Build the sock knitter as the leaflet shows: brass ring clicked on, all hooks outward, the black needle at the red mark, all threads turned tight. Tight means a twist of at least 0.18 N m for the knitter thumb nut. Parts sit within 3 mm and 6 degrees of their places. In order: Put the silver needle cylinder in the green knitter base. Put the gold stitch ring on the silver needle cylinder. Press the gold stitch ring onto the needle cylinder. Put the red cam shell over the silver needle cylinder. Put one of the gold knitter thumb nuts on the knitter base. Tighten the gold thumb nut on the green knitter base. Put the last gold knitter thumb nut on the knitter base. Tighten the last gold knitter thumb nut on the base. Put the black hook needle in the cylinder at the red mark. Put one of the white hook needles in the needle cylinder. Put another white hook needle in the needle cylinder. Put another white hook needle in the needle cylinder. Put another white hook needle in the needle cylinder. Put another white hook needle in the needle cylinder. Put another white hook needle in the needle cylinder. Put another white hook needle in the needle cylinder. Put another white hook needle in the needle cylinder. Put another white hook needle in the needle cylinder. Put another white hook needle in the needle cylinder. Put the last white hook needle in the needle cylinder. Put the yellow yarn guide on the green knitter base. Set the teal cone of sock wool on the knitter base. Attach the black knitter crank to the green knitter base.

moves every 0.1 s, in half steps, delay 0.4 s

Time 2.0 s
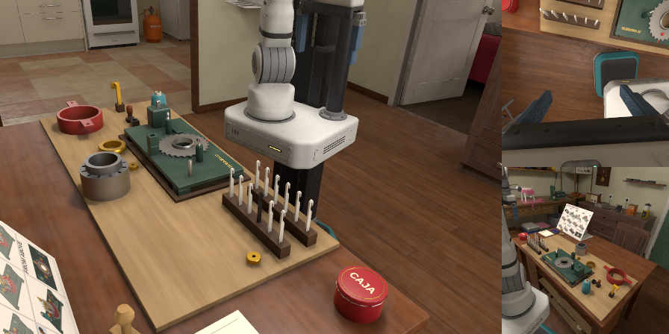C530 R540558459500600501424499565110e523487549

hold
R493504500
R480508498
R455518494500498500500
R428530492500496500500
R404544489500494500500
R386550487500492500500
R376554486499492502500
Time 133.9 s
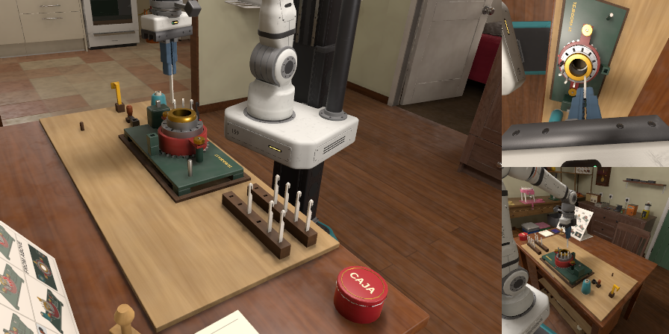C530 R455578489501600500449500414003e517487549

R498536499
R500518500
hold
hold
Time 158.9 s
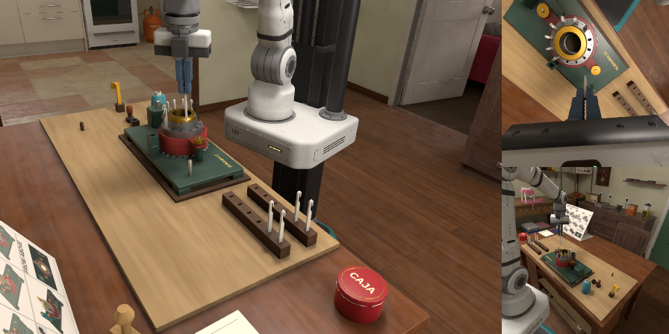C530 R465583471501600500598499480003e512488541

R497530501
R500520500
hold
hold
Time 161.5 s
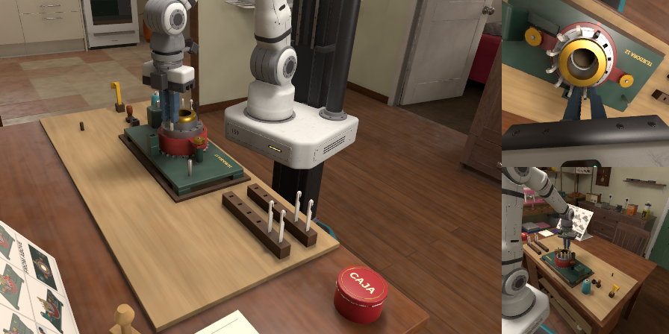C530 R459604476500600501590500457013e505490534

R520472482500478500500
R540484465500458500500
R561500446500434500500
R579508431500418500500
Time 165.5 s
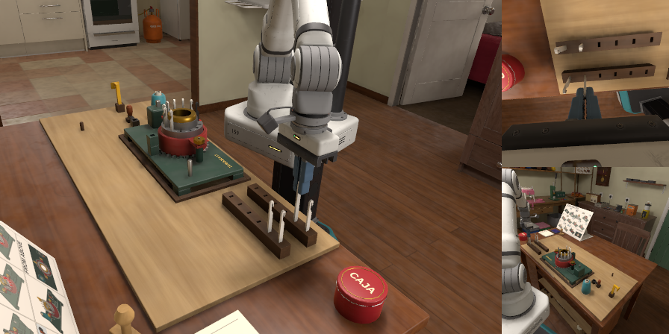C530 R529608415501600501444500583003e525506496

R408468587502586501500
R407468589502588501500
R407468589502586501500
R406468586502586501500
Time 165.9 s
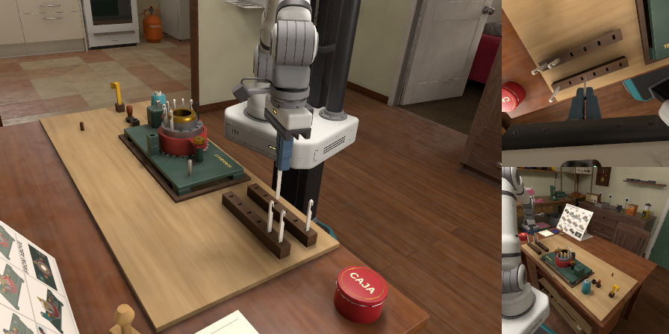C530 R518601425501600500475500597003e520499506

R406468586502588501500
R405468587502588501500
R407468589502586501500
R411470586502582501500
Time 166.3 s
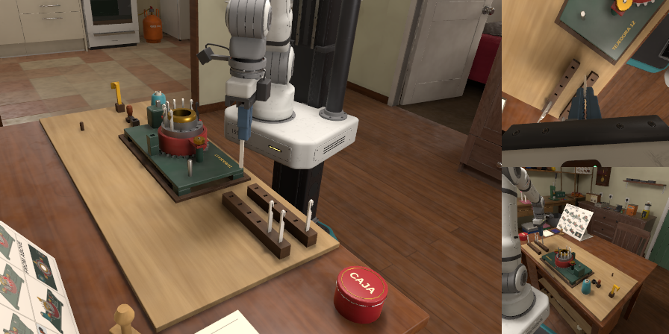C530 R497594444501600500542499591003e514491526

R416474578502578501500
R431482564502564501500
R448490548502546501500
R470506526501526503500
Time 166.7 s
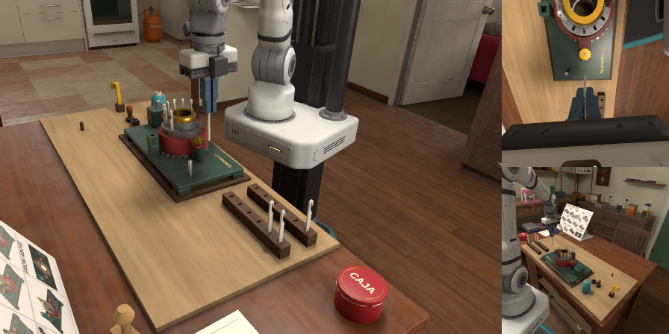C530 R478588462501600500587499550003e514488538

R486518512502512501500
R496528502
R498528499
R501518498
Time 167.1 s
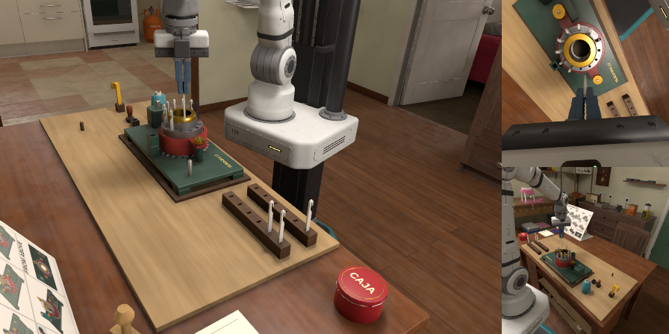C530 R465584474501600500599499511003e514488542

hold
hold
hold
R500506500
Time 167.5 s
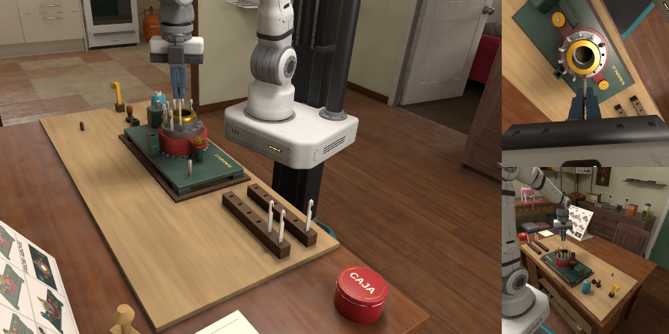C530 R464590474501600501600499508003e512488540

R499514502499500502500
R499524502
R500532500
R500542500
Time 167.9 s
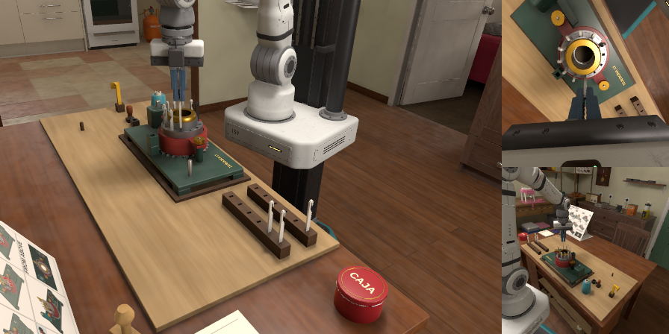C530 R465590474500600501600499508003e512488540

R500548500
R500542500
R500532500
R500516500
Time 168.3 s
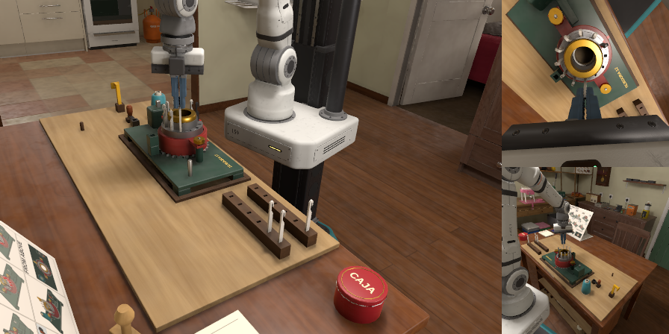C530 R464595474500600501600500508003e511489539

hold
hold
R500500500500500500510
hold
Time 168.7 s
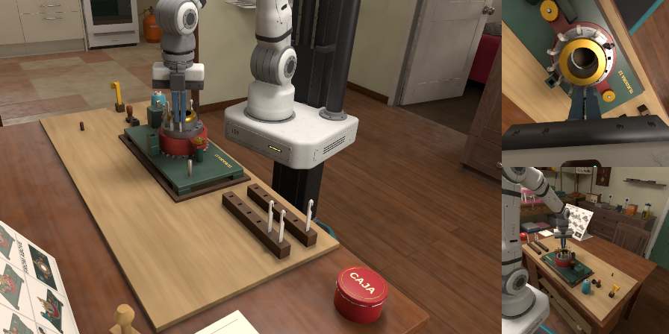C530 R464604474500600501600500508003e508490535

hold
hold
R500492500
R500480500
R501468498
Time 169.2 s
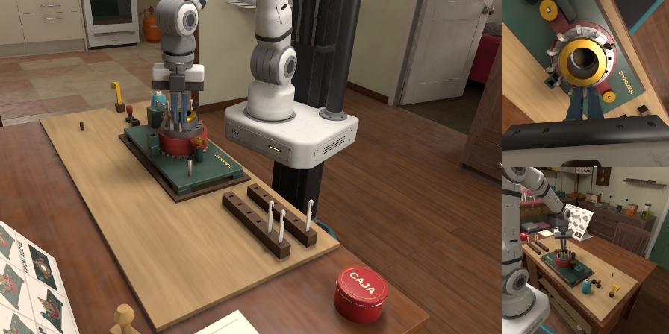C530 R464604474500600501600500508013e508490535

R502462497500498500500
R511468486500488500500
R526480464500470500500
R543496440500448500500
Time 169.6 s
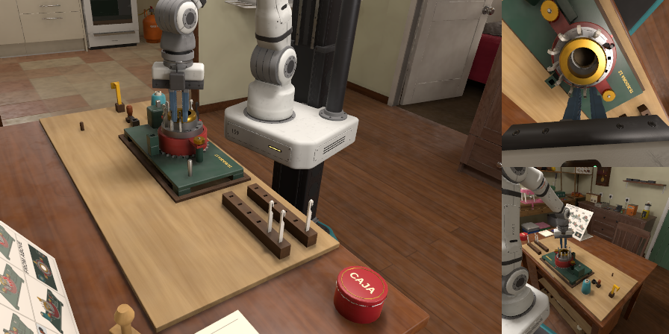C530 R464601474500600501600500508013e509489536

R561508418501430498500
R572514404501416498500
R578518395498410499500
R579520393498408499503
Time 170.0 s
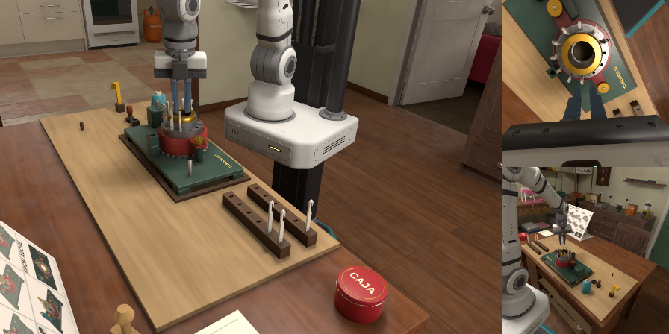C530 R468596469500600500598500522013e510489535

R579520393498408499500
R579520393499408497500
R580520394499408497500
R579520393498408499500
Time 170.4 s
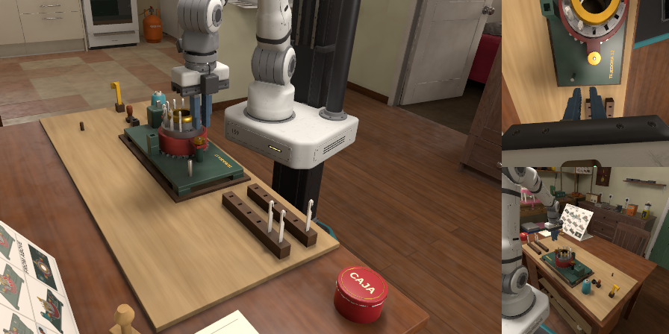C530 R483599450500600501569500573013e511493522

R579522393498408499500
R573520402498414499500
R563516414498424499500
R548512436498442499500
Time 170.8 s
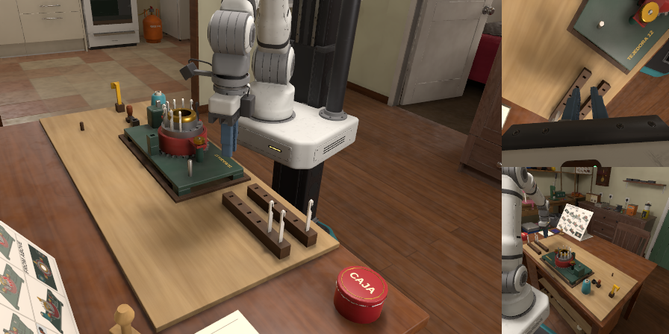C530 R499602429500600501511499599016e514500505

R531508456498462499500
R517504475498480499500
R506500490500492500500
R501498498500498500500
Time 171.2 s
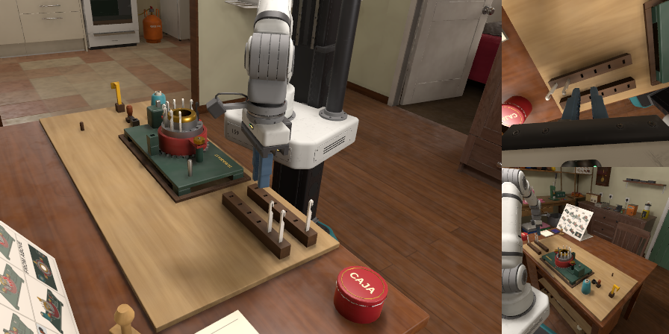C530 R513606410500600501455499589016e518508492

hold
hold
R498508499
R498518499
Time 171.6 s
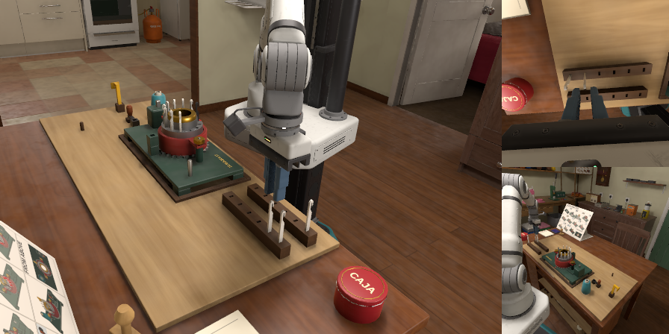C530 R516607405500600501443499582016e519510489

R498530499
R500536500
R500532500
R500522500500500500484
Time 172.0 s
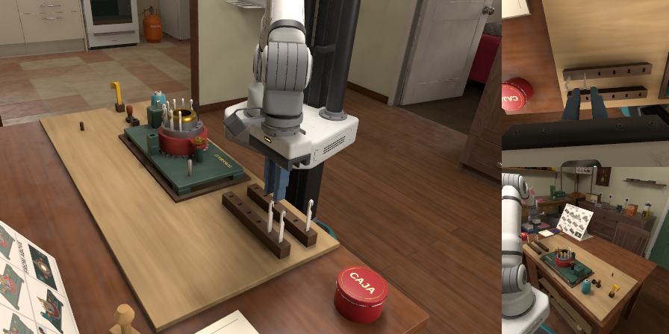C530 R516608405500600501443499582016e519511489

R499510502
hold
hold
R500500500
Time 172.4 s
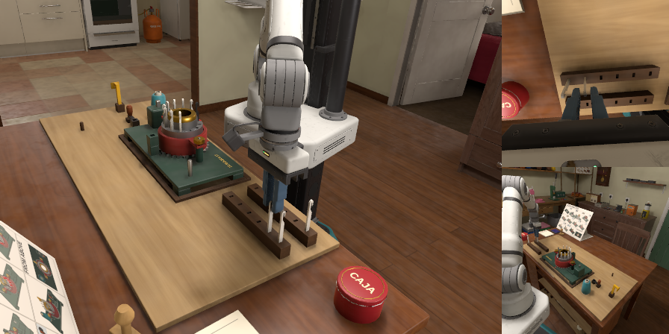C530 R516614405500600501443499582016e519513487

hold
R500498500
R500488500
R500474500
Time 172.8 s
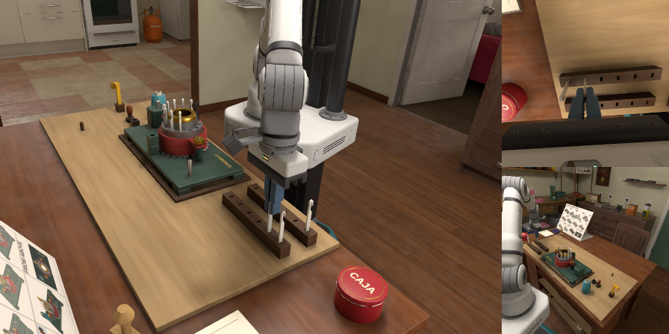C530 R516615405500600501443499582003e519513486

R499460502
R497452505500502500500
R487452522500514500500
R474456543500528500500
R457458567500542500500
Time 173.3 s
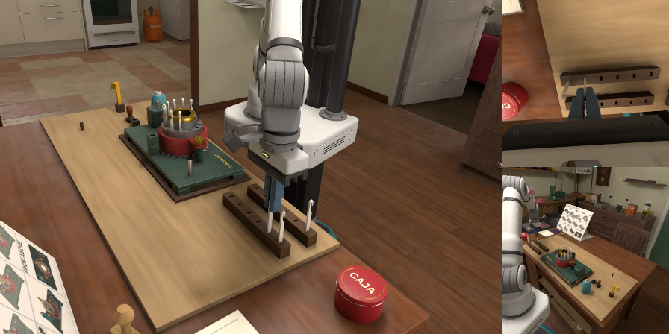C530 R516613405500600501443499582003e519512487

R444456588500554500500
R437454600500562500500
R434454605502566501500
R434456605502566501500
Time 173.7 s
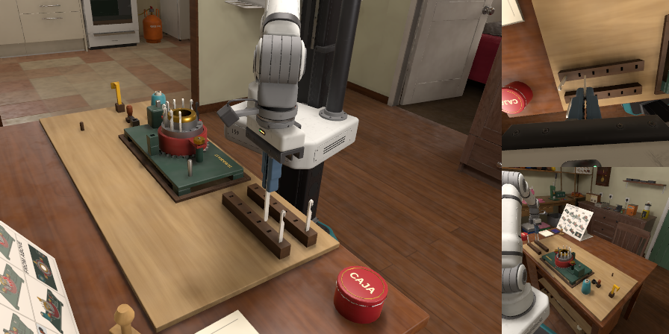C530 R512603411501600501454500589003e517505497

R434456605502566501500
R433454607502566501500
R433454607502568501500
R432456604502568501500
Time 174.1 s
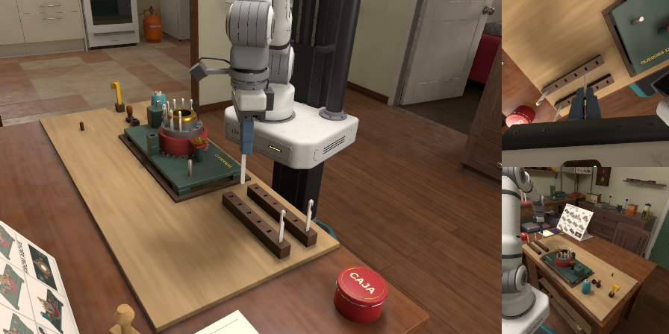C530 R501595428501600500491500600003e514497511

R432456604502566501500
R436462599502562501500
R441472593502558501500
R455492571502546501500
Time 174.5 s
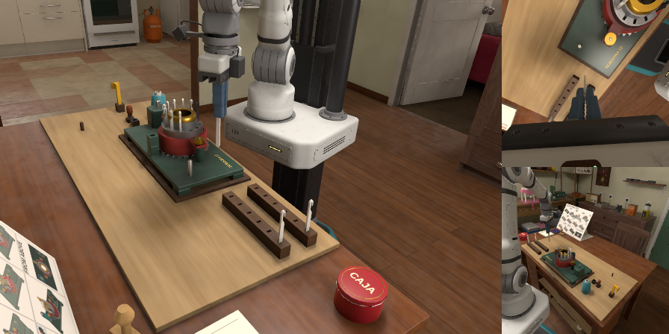C530 R486585452501600500543500590003e514489535

R468514549502530501500
R484540523502516501500
R493556508
R497552501
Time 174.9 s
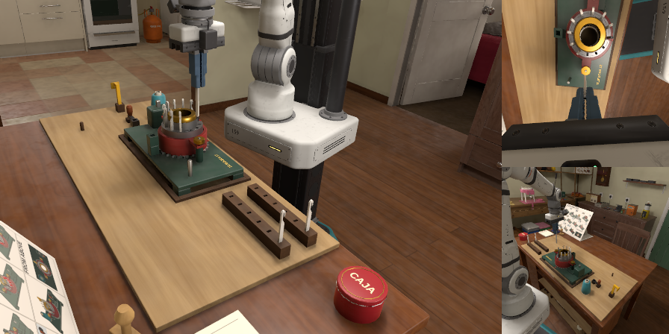C530 R475579470500600500573500568003e517487545

R498536499
R500518500
hold
hold
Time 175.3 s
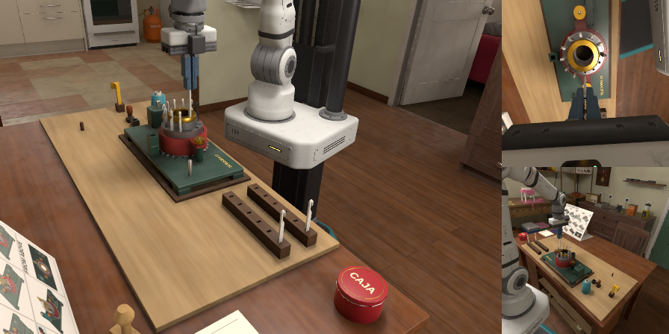C530 R470587476500600501583500556003e516487545

hold
R500506500
R500514500
R500524500
